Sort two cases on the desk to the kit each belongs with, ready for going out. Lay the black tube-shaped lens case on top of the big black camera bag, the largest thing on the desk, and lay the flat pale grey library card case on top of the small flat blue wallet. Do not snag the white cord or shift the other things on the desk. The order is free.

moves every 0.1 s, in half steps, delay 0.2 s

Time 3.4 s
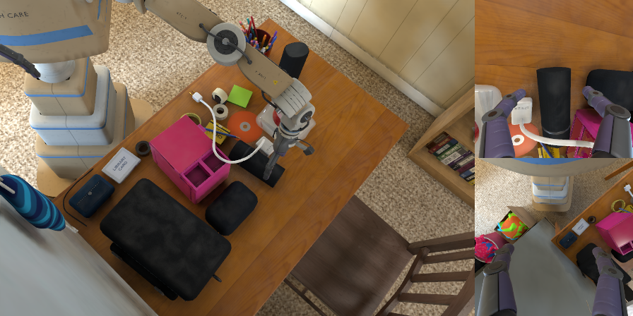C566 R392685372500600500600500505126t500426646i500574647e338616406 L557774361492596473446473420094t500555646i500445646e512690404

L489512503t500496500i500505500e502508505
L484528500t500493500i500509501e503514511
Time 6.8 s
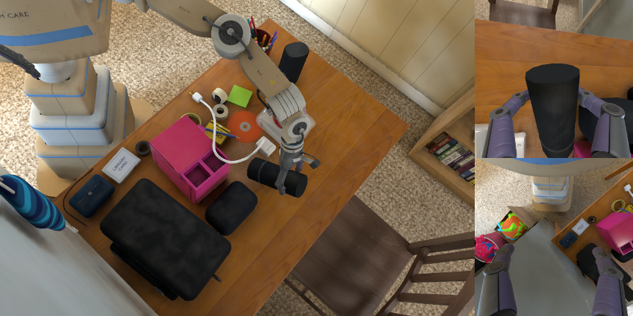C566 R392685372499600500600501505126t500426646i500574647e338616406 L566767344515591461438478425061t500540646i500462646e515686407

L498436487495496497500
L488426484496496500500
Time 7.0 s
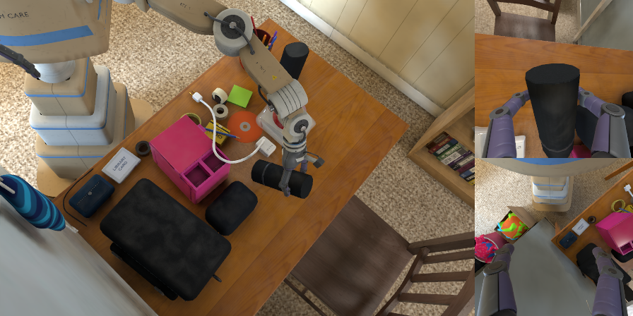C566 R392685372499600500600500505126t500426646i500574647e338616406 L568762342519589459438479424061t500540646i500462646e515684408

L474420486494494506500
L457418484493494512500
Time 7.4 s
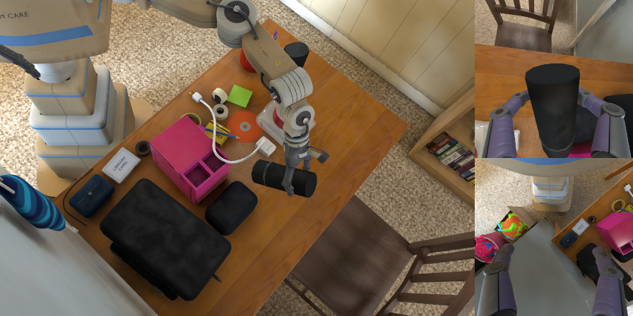C566 R392685372499600500600501505126t500426646i500574647e338616406 L566747338520588456441475423061t500540646i500462646e517677411

L423456474491496520500
L426466476492496519500
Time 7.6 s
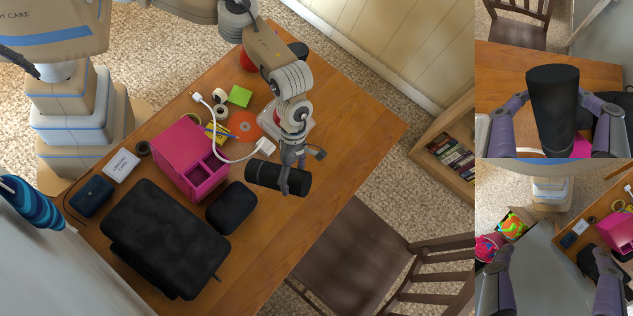C566 R392685372499600500600501505126t500426646i500574647e338616406 L559740335515588455444470423061t500540646i500462646e517674412

L438476480494498515500
L454484484496500512500
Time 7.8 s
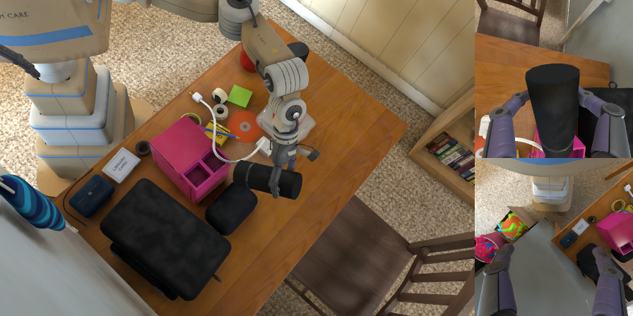C566 R392685372499600500600500505126t500426646i500574647e338616406 L552737332510587452448463423061t500540646i500462646e518673413

L474490493498500508500
hold
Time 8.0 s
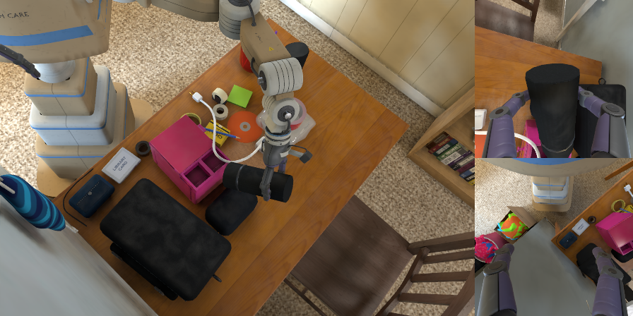C566 R392685372499600500600500505126t500426646i500574647e338616406 L546735330507586450450460423061t500540646i500462646e518673414

hold
hold
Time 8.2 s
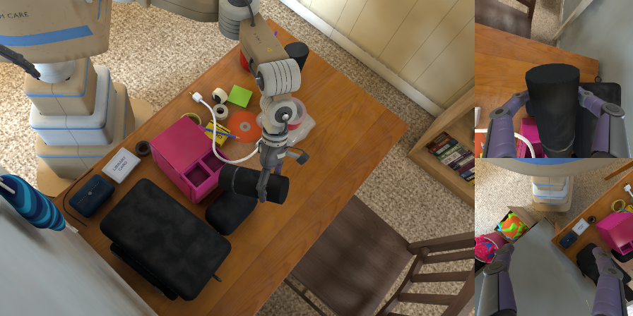C566 R392685372500600500600500505126t500426646i500574647e338616406 L544735329505586450451458424061t500540646i500462646e518673413

hold
hold
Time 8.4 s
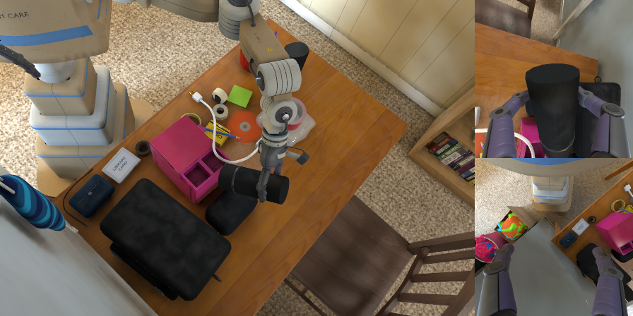C566 R392685372499600500600500505126t500426646i500574647e338616406 L544735329505586450451458424061t500540646i500462646e518673413

L494492506
L492490507
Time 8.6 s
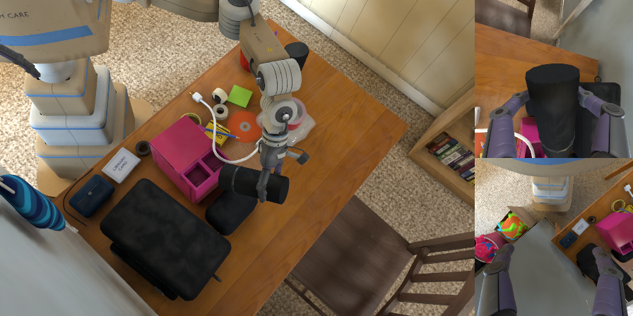C566 R392685372500600500600500505126t500426646i500574647e338616406 L544735329505586450451458424061t500540646i500462646e518673413

hold
hold
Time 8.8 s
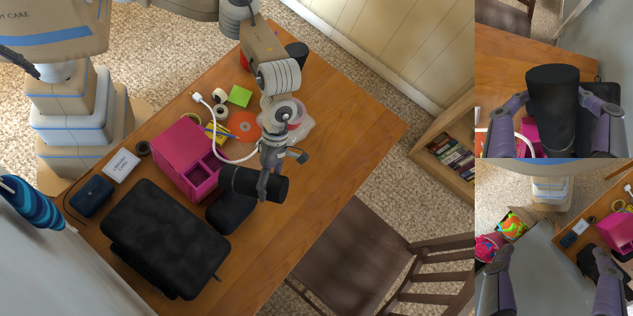C566 R392685372500600500600500505126t500426646i500574647e338616406 L544734329505586450451458424061t500540646i500462646e518673414

hold
L476490494504498505500
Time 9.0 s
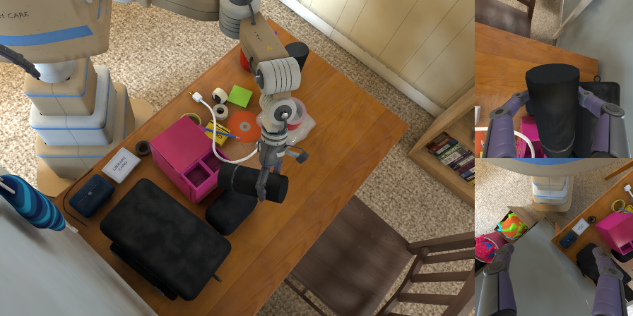C566 R392685372500600500600500505126t500426646i500574647e338616406 L544734329505586450451458424061t500540646i500462646e518673414

L454486484509498509500
L433480473511496513500
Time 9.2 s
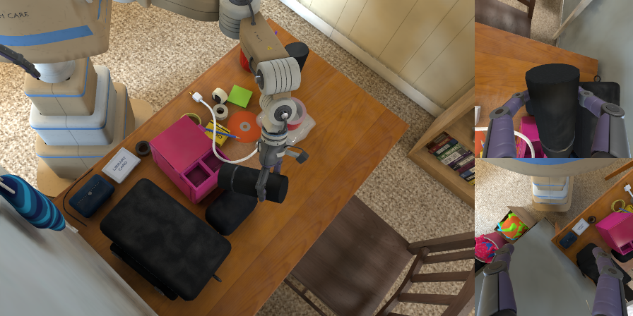C566 R392685372500600500600500505126t500426646i500574647e338616406 L543734329505586450451458423061t500540646i500462646e518673414

L420478466513496514500
L407480461513496514500e456474431
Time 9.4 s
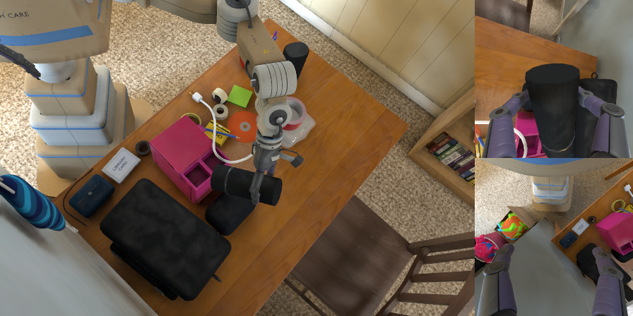C566 R392685372499600500600501505126t500426646i500574647e338616406 L539733327502588452453459422061t500540646i500462646e516672410

L402486459512496516500e448472429
L399492459512496516500e444478431
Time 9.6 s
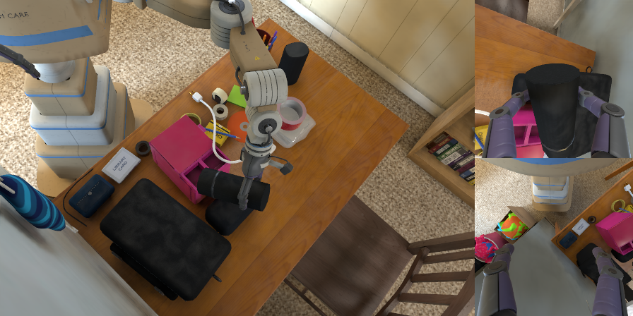C566 R392685372499600500600501505126t500426646i500574647e338616406 L529731322498590457457461419061t500540646i500462646e513670404

L399496459513496514500e432480427
L399500459513496514500e425484428
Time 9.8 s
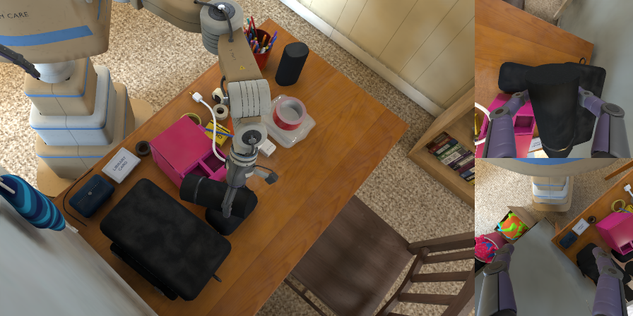C566 R392685372500600500600500505126t500426646i500574647e338616406 L519730317493592461460462417061t500540646i500462646e508667397

L399500459511496513500e419490431
L410502465510498510500e417500435
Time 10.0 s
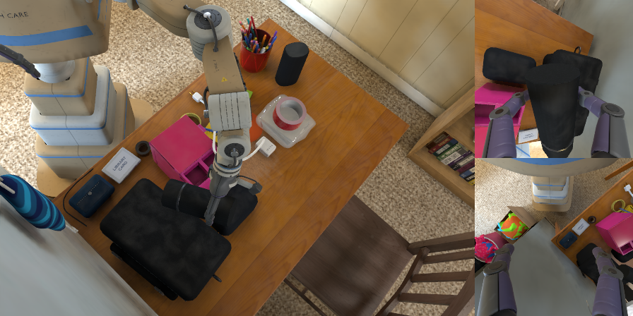C566 R392685372499600500600501505126t500426646i500574647e338616406 L508731312489593466463464414061t500540646i500462646e502665391

L420504471509498509500
L442506478505498507500
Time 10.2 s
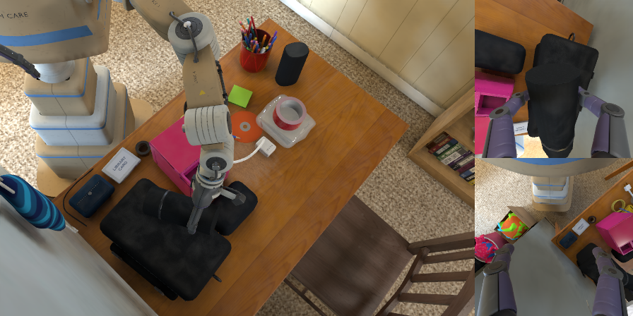C566 R392685372499600500600501505126t500426646i500574647e338616406 L498732308486594469466466412061t500540646i500462646e494663384

L455510487
L471514496503500504500
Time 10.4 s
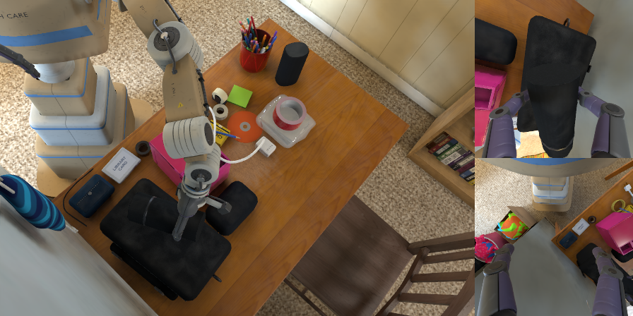C566 R392685372499600500600501505126t500426646i500574647e338616406 L490732304483594472468468411061t500540646i500462646e485664378

L481518501
L489522503
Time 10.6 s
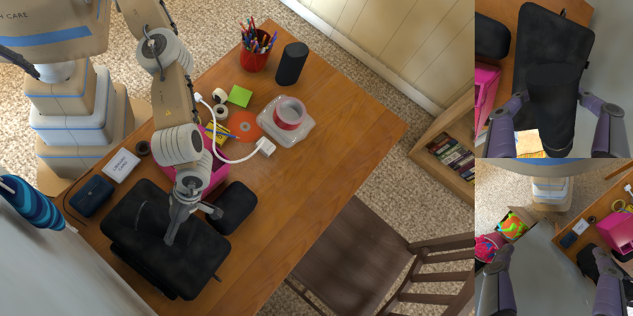C566 R392685372499600500600500505126t500426646i500574647e338616406 L487734302482595473468468411061t500540646i500462646e480665375

L494522506
L497522510
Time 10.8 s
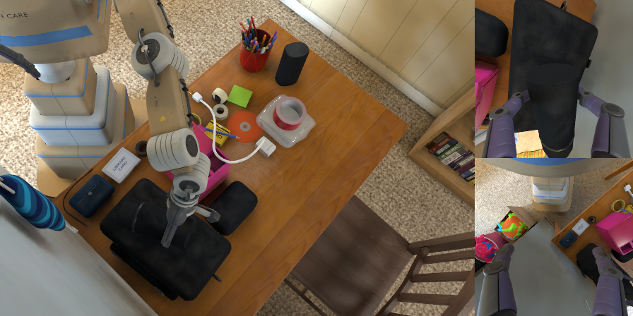C566 R392685372499600500600501505126t500426646i500574647e338616406 L485736302481595474468469410061t500540646i500462646e477667373

L497518510
L496510507
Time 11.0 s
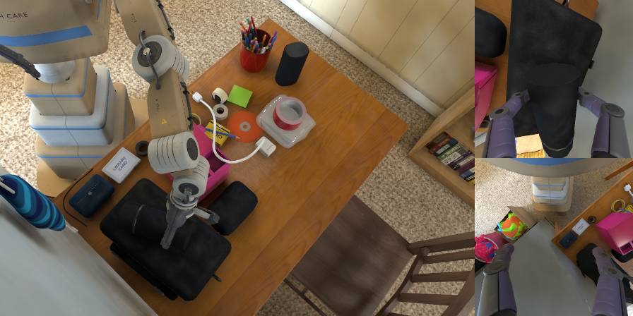C566 R392685372500600500600500505126t500426646i500574647e338616406 L485740301482595473468469410061t500540646i500462646e478669373

hold
hold
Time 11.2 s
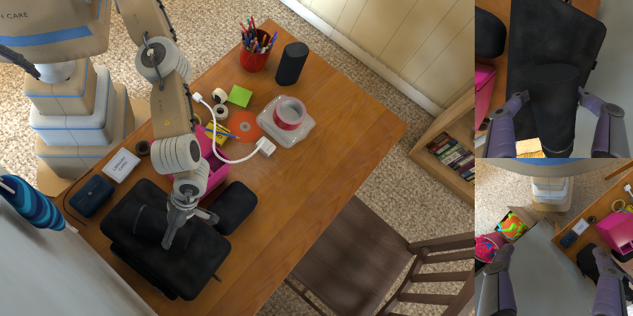C566 R392685372500600500600500505126t500426646i500574647e338616406 L485742302481595473468468411061t500540646i500462646e479670373

hold
L497494505
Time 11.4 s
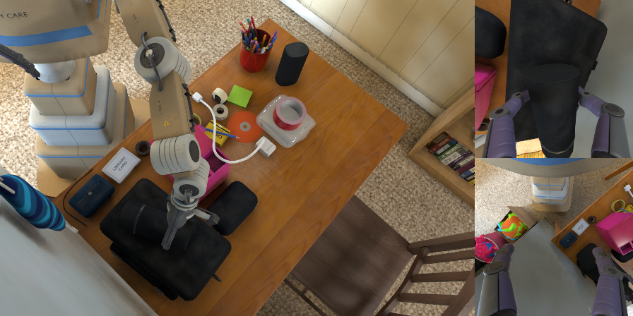C566 R392685372500600500600500505126t500426646i500574647e338616406 L485742302481595473468469411061t500540646i500462646e479670373

hold
hold
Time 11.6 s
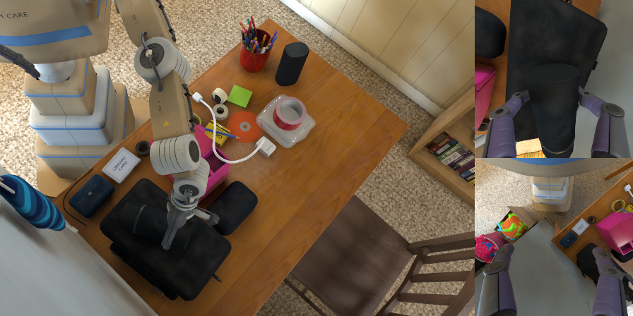C566 R392685372500600500600500505126t500426646i500574647e338616406 L485742302481595473468469410061t500540646i500462646e479670373

hold
hold
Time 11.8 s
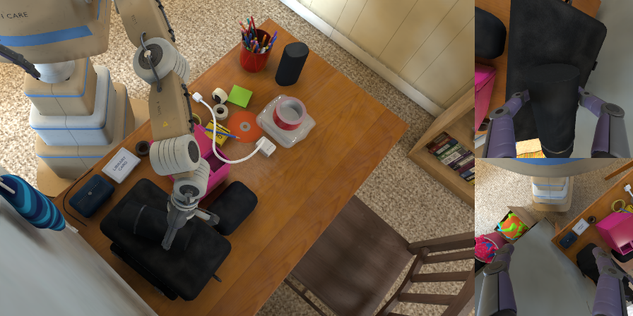C566 R392685372499600500600501505126t500426646i500574647e338616406 L485742301481595473468469410061t500540646i500462646e478670373

L496498507t500482497i500528493
Lt500496500i500507500
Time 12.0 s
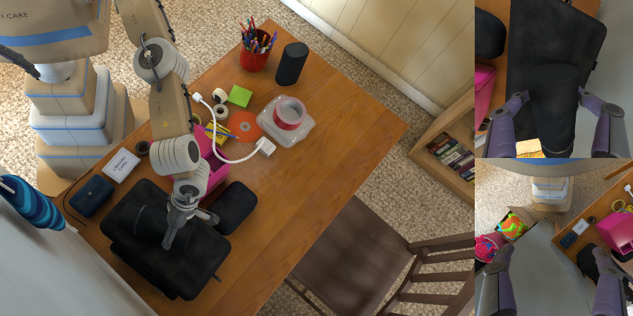C566 R392685372500600500600500505126t500426646i500574647e338616406 L485742301481595473468469411061t500540646i500462646e478670373

Lt500502500i500499500
Lt500503500i500497500
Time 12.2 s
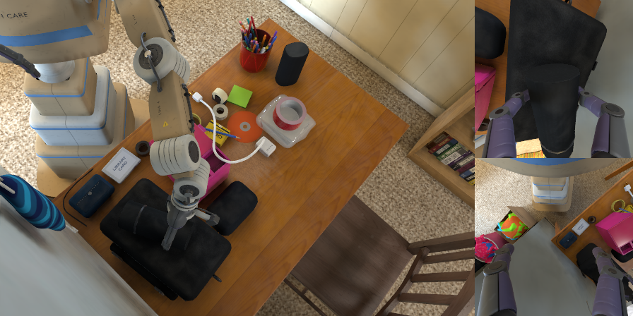C566 R392685372500600500600500505126t500426646i500574647e338616406 L485742301481595473468469411062t500540646i500462646e478670373

Lt500506500i500493500
Lt500510500i500489500
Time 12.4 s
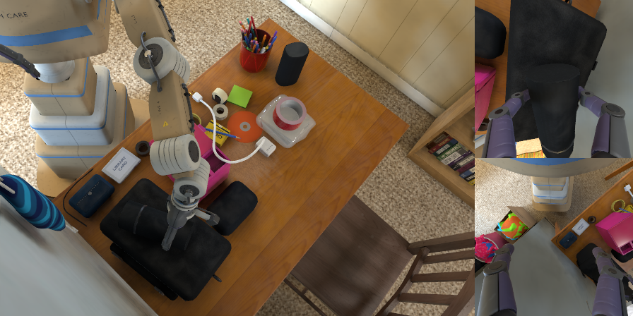C566 R392685372500600500600500505126t500426646i500574647e338616406 L485742301481595473468469411066t500542646i500460647e478670373

L496496507t500509500i500491500
Lt500503500i500496500
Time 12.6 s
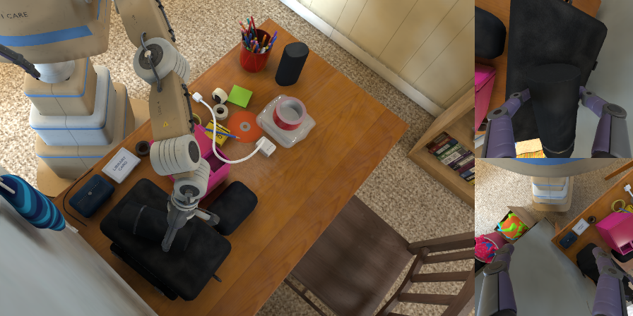C566 R392685372500600500600500505126t500426646i500574647e338616406 L485742301481595473468469411072t500546646i500457647e478670373

Li500499500
hold
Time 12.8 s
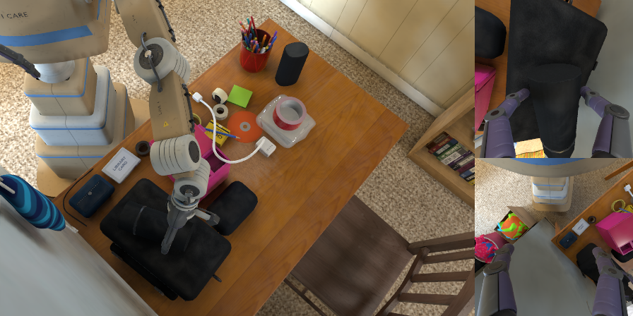C566 R392685372500600500600500505126t500426646i500574647e338616406 L485742302481595473468469410085t500552646i500451647e478670373

L496492507t500504500i500495500
L495476509
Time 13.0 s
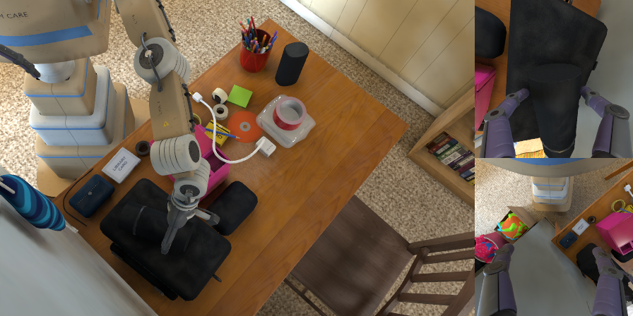C566 R392685372500600500600500505126t500426646i500574647e338616406 L485742302481595473468469411084t500551646i500450647e478670373

L497456510t500504500
L498436512i500498500
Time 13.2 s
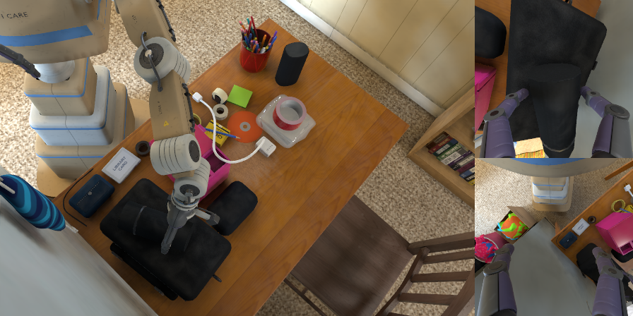C566 R392685372500600500600500505126t500426646i500574647e338616406 L485741302481595473468469410088t500553646i500448647e478670373

L500426513
L506428519
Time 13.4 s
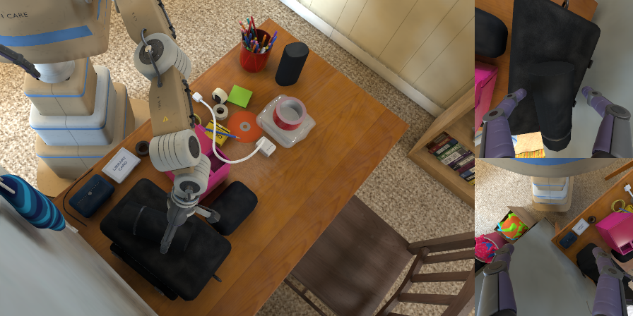C566 R392685372500600500600500505126t500426646i500574647e338616406 L486736302481594473468468411092t500555646i500446647e479668373

L510438524
L512456525e517470516
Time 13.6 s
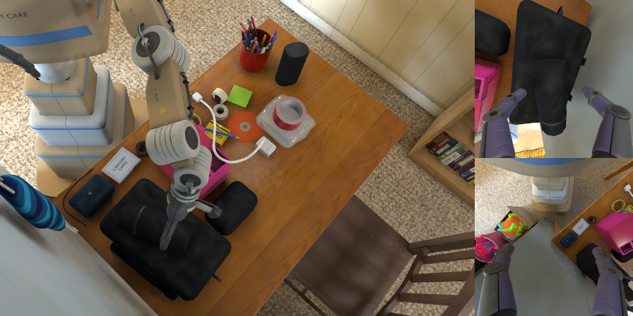C566 R392685372500600500600500505126t500426646i500574647e338616406 L486728303481594473468468411093t500555646i500446647e478663374

L508474523e516482513
L503486515e508492506
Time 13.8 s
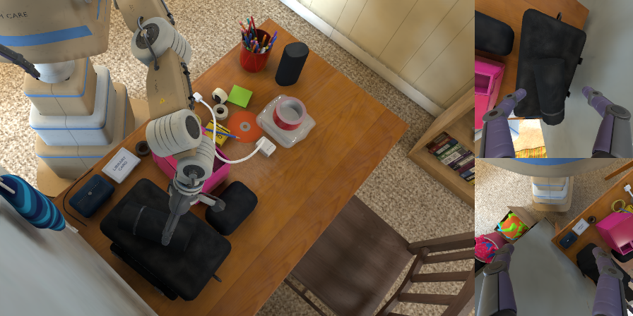C566 R392685372500600500600500505126t500426646i500574647e338616406 L488722305481594473468468411093t500555646i500446647e479659375

Le496502498
hold
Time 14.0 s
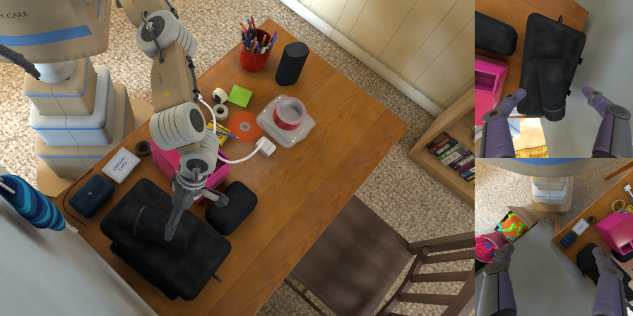C566 R392685372499600500600501505126t500426646i500574647e338616406 L489720306481594473469468411093t500555646i500446647e481656377

hold
hold
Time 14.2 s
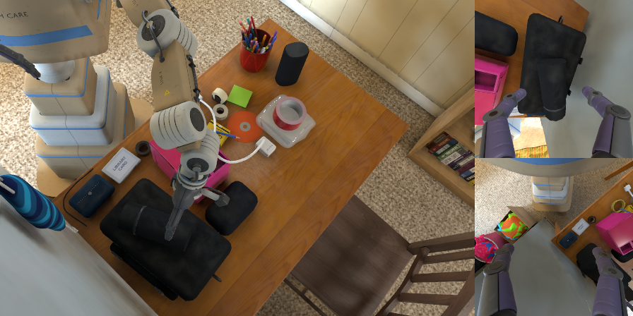C566 R392685372499600500600500505126t500426646i500574647e338616406 L489720306481595473468468411093t500555646i500446647e481656378

hold
L498498508
